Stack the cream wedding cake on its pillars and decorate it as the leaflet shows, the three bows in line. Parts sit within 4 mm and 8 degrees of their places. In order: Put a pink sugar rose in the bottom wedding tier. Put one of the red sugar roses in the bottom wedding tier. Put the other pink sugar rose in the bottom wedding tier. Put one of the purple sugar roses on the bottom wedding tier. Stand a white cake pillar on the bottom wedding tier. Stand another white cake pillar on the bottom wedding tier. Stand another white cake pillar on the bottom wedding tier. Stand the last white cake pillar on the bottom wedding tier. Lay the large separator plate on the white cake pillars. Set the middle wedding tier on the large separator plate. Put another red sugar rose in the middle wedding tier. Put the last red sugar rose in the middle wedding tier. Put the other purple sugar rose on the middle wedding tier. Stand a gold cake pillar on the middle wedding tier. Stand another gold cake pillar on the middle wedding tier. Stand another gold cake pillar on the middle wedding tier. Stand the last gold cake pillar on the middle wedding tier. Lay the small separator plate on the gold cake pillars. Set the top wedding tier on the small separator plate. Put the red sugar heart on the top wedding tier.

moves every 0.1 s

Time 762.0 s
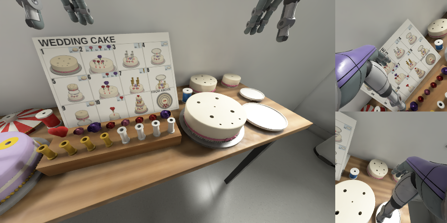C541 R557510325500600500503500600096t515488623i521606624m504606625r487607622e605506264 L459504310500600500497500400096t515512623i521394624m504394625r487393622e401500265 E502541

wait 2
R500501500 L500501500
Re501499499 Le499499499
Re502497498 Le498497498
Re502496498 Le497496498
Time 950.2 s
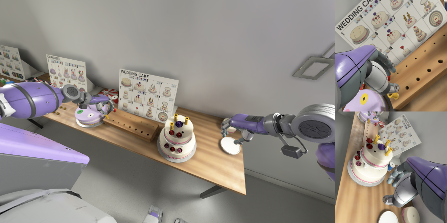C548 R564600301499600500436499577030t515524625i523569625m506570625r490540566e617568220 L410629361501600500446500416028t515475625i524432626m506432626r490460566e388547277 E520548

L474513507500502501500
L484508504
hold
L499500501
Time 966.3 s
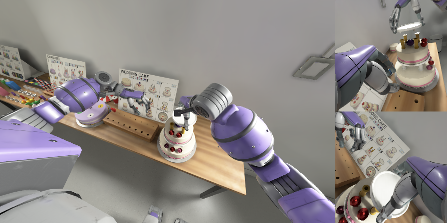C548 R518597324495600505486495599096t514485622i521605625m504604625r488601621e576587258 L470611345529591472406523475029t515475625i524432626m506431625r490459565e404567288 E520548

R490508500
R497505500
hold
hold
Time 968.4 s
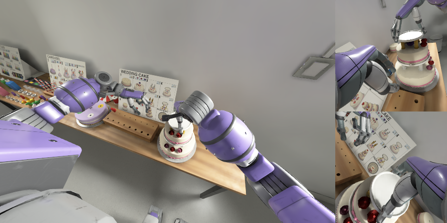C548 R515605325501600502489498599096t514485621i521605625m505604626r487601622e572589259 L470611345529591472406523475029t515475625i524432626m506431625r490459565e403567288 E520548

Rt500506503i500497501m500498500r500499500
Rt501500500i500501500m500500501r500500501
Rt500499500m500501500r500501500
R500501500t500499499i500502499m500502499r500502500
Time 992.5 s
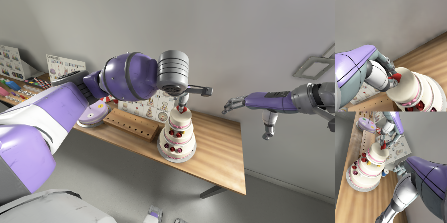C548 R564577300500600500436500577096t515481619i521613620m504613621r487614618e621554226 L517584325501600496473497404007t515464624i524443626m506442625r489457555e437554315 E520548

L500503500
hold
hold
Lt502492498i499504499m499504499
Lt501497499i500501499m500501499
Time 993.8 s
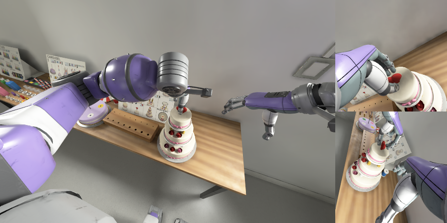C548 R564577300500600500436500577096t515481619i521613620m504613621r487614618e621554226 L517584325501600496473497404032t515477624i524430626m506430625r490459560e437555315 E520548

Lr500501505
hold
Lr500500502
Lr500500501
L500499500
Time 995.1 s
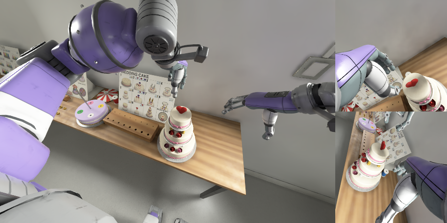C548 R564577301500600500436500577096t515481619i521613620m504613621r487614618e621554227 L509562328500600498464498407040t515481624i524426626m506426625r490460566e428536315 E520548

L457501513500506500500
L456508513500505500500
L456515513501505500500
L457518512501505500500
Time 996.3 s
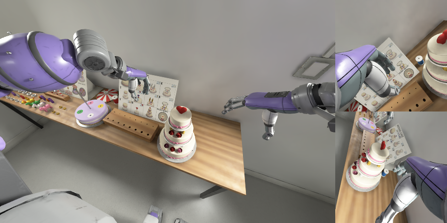C548 R564577300500600500436500577096t515481619i521613620m504613621r487614618e621554226 L475577337499600500447500415040t515481624i524426626m506426625r490460566e393538287 E520548

hold
hold
hold
hold
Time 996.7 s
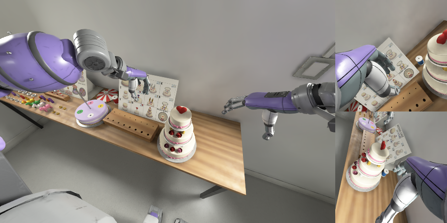C548 R564577300500600500436500577096t515481619i521613620m504613621r487614618e621554226 L475577337500600500447500415040t515481624i524426626m506426625r490460566e393538287 E520548

hold
hold
hold
hold
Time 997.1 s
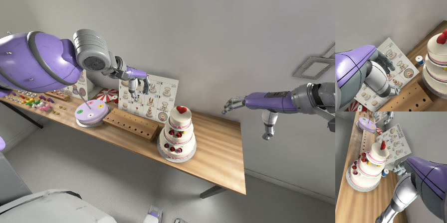C548 R564577300500600500436500577096t515481619i521613620m504613621r487614618e621554226 L475577337500600500447500415040t515481624i524426626m506426625r490460566e393538287 E520548

done
